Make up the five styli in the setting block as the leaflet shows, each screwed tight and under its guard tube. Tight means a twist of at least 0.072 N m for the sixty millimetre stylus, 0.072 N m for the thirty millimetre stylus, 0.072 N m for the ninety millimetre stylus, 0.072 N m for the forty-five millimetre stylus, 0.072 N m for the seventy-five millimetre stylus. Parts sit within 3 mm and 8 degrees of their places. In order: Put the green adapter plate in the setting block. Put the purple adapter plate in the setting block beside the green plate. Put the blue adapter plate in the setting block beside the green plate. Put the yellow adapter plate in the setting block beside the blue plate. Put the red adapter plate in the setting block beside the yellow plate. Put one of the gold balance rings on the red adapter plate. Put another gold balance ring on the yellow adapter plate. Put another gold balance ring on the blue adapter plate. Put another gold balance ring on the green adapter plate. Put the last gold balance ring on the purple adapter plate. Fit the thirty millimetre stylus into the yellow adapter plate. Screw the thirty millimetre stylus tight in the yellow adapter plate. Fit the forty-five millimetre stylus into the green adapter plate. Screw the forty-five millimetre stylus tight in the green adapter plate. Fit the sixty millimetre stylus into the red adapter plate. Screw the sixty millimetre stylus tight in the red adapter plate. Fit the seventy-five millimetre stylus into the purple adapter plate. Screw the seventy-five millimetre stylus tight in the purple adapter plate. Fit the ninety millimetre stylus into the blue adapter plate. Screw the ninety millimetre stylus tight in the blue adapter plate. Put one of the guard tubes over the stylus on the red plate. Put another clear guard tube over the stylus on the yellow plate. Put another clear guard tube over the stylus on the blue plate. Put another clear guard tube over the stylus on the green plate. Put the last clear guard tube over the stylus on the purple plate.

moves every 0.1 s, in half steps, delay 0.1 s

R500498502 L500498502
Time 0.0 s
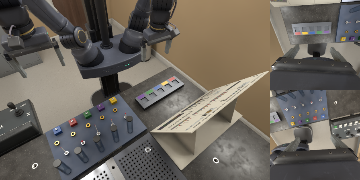C550 R421589349500600500411500454110e384541418 L518609393500600500411500454110e525538471

B502500506
B505499520
B510499537
B514499551
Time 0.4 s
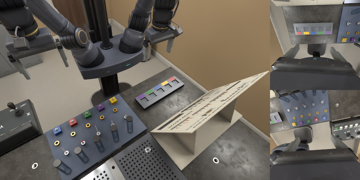C550 R429589346500600500414500449110e389541412 L524609396500600500414500448110e526538473

B516499558
R501498504 B516499558
B514499550
B510499535
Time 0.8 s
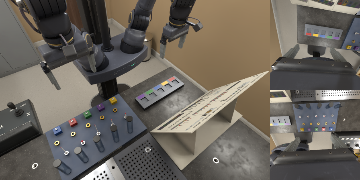C550 R455589338500600500424500435110e404541397 L540609403500600500424500435110e529538480

B505499519
hold
hold
hold
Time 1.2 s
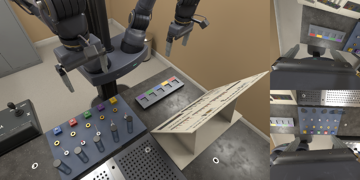C550 R460589338500600500426500433110e407541395 L543609405500600500426500432110e530538481

hold
L501500502
hold
hold
R487516509500502500460 L505498520
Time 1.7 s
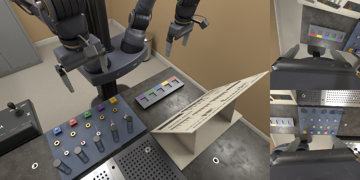C550 R460589338500600500426500433110e407541394 L543609405500600500426500432110e530538481

R475538517500504500460 L512500542
R461558525500504500460 L519500566
R450576529500504500500 L524498584
R445588532500504500460 L528498596
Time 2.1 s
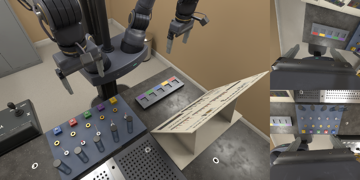C550 R454599341500600500425500434089e406538405 L546609415500600500426500432110e529537493

R447588530498504500462 L529498598
R452592527498506500500 L529500598
R461592523500506500500 L529500598
R471596516500504500500 L529498598
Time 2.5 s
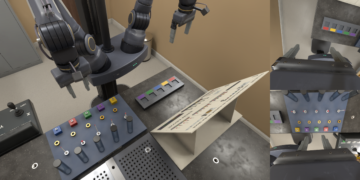C550 R443619347500600500422500438044e406536411 L553609436500600500426500432110e524537510

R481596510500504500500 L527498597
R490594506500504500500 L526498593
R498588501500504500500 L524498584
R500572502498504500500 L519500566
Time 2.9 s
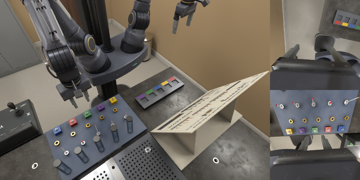C550 R440641349500600500420500440044e405539402 L559609457500600500426500432110e517539524

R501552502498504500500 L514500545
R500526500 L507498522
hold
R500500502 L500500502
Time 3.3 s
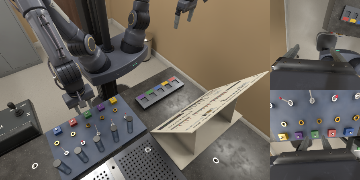C550 R440651349500600500419500442044e405541397 L562609465500600500426500432110e515539527

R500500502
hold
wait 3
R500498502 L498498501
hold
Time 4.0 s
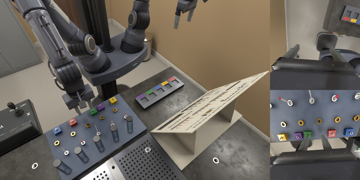C550 R440651349500600500419500442044e405541397 L562609465500600500426500432110e515539526

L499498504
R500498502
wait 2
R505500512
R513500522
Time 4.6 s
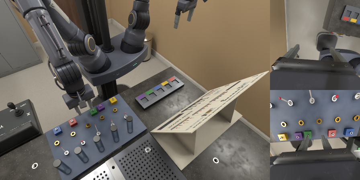C550 R440651349500600500419500442044e405541397 L562609465500600500426500432110e515540527

R517500523
R514500520500494500500
R507500512500456500500
R501498504500418500500
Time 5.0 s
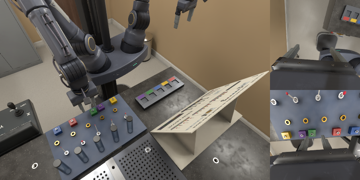C550 R443651353500600500423500436044e405540398 L562609465500600500426500432110e515540527

R500500502500402500500
R500500502500398500500
R500500502500394500500
R500498500500396500500e491504496
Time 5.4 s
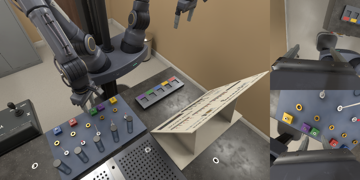C550 R444651354500600500486500401044e405540398 L562609465500600500426500432110e515540527

R498498500500398500500
R498500501500404500500
R500500502498440500500
R500502502
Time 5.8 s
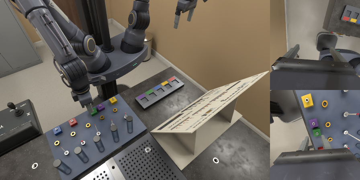C550 R444651354500600500555500417044e403541397 L562609465500600500426500432110e515539527

R500500500500498500500
R500500502
hold
hold
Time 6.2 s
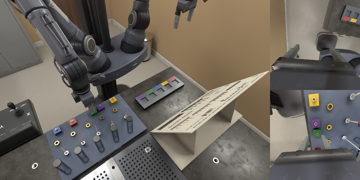C550 R444651354500600500558500419044e403541397 L562609465500600500426500432110e515539527

hold
R509512496500506500500
R520524493500512500500
R516530496
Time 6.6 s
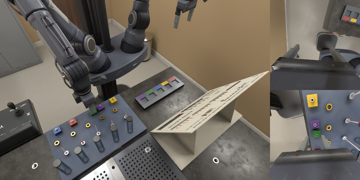C550 R446654353500600500554500416044e403543392 L562609465500600500426500432110e515539527

R504530499
R500520502
R500506502500502500500
R500498502
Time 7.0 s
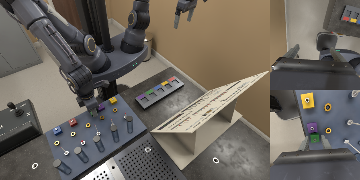C550 R446658352500600500553500415044e403545388 L562609465500600500426500432110e515539527

R500498502500500500460
R498498501500500500460
R498498501500500500460
hold
R500500502
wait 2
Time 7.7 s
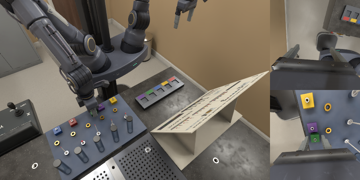C550 R446658353500600500553500415044e403545388 L562609465500600500426500432110e515539527

R500498500498500500462
hold
hold
R500496502
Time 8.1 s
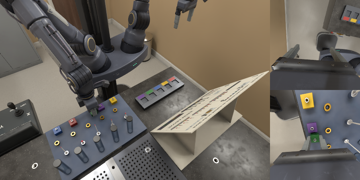C550 R446658352500600500553500415029e403545388 L562609465500600500426500432110e515539527

R500478502
R500456502
R505428505
R513408507500498500500
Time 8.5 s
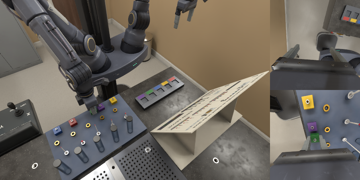C550 R447652353500600500553500415029e404541396 L562609465500600500426500432110e515539527

R530402514
R549410518502498500500
R572438526502498500500
R589472532
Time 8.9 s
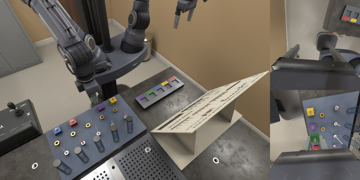C550 R455632356500600499554500416029e405538404 L562609465500600500426500432110e515539527

R594504536500498498500
R596520536e519534408
R600528537500498500500
R600530537500498500500
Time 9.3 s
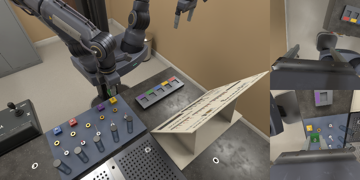C550 R476633363500600500555500417029e410545384 L562609465500600500426500432110e515539527

R596528536
R594526538500498498500
R594528538
R592530537499498498500
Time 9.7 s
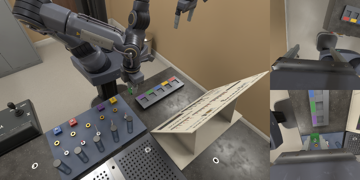C550 R498640371499600500557501418029e428553370 L562609465500600500426500432110e515539527

R588534534
R583538533500498498500
R554536522e562536484
R526530511500498500500e534526488
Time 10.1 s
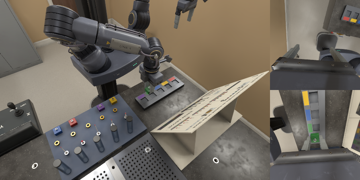C550 R517648378500600500558500418029e446561365 L562609465500600500426500432110e515540527

R507516504
R500506500
hold
hold
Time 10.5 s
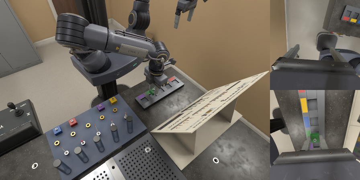C550 R519652379500600500558500419029e448563365 L562609465500600500426500432110e515540527

hold
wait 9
R496512499
R496526499
R498526500
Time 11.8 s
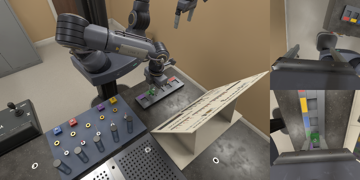C550 R519654378499600500558501419029e449564364 L562609465500600500426500432110e515540527

R498520500
R498516501
R498512501
R498506501
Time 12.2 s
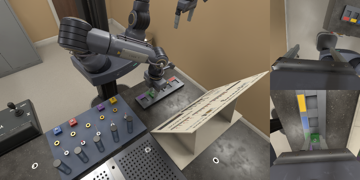C550 R519658378500600500558500419029e450566363 L562609465500600500426500432110e515540527

R498502501
hold
hold
R498500501500500500510
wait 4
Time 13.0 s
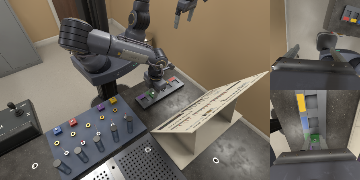C550 R519659378500600500558500419037e450566363 L562609465500600500426500432110e515540527

R498500500
R498494500
R498484500
R498472500
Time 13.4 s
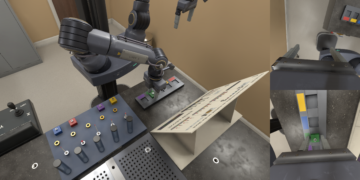C550 R519658378500600500558500419039e450565364 L562609465500600500426500432110e515540527

R496460501
R486454499500508500505
R469454492500524500500
R454464487500534500500
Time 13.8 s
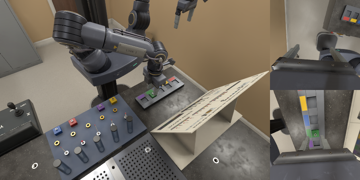C550 R515649377500600500551500414039e444560366 L562609465500600500426500432110e515540527

R442474484500538500500e443470515
R438484483500538500500e442474517
R436490482500536500500e443474521
R436496482500536500500
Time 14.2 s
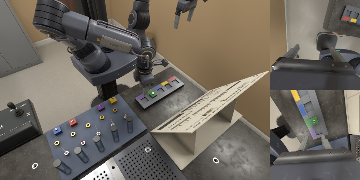C550 R502645374500600500525500403044e431553371 L562609465500600500426500432110e515540527

R436500482500538500500
R434500482500538500500
R434500482500536500500
R434500482500538500500
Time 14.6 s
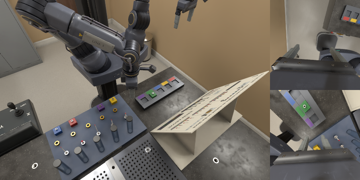C550 R489645369501600500496500400044e420548378 L562609465500600500426500432110e515540527

R436502482500536500500
R436502482500536500500
R434500482500538502500
R434500482500536502500
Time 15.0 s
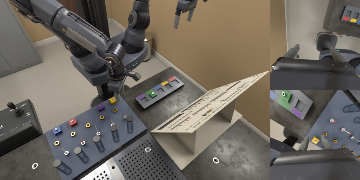C550 R475645365500600500469500405044e413544386 L562609465500600500426500432110e515540527

R434502482500538500500
R436506482500538500500
R438508483500536500500
R444510484500536500500
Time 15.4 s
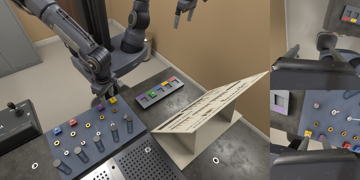C550 R461647361500600500443500418044e408541395 L562609465500600500426500432110e515540527

R454514487500538500500
R469516492500538500500
R484516496500536500500
R492512498500528502500
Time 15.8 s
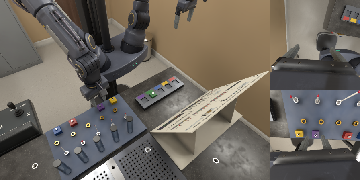C550 R454650359500600500422500437044e407540396 L562609465500600500426500432110e515540527

R498508500500514502500
R500504502500504500500
hold
hold
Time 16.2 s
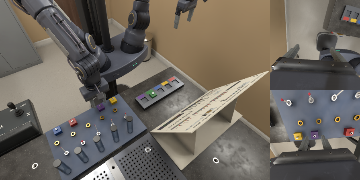C550 R454651359500600500418500442044e408541395 L562609465500600500426500432110e515540527

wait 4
R500500502
hold
hold
hold
R500514500
R500528500
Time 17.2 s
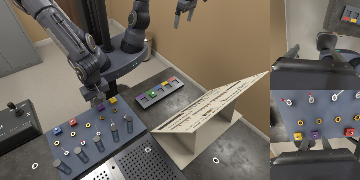C550 R454653359500600500419500442044e408541394 L562609465500600500426500432110e515540527

R501530502
R500524502
R500514502
hold
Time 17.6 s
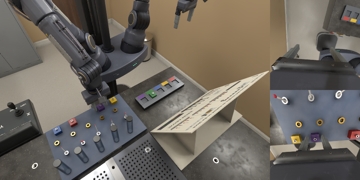C550 R454658359500600500419500442044e409543389 L562609465500600500426500432110e515540527

hold
R498500501500500500460
R498500500500500500460
R500500500500500500460
R500498502
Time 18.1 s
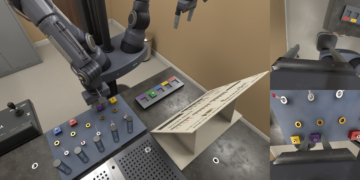C550 R454658359500600500419500442043e409543389 L562609465500600500426500432110e515540527

hold
R500498502500500500470
R500496500
R500480500
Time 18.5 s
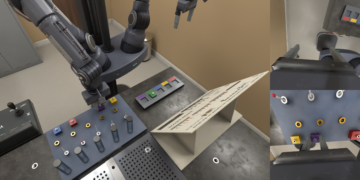C550 R454658359500600500419500442029e409543389 L562609465500600500426500432110e515540527

R506458501
R527442509
R552436515
R578452519
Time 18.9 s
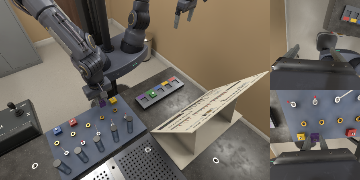C550 R460647360500600500419500442029e409540395 L562609465500600500426500432110e515540527

R596474522e526516453
R603494524e541526434
R603504524e556528433
R603508524e568528441
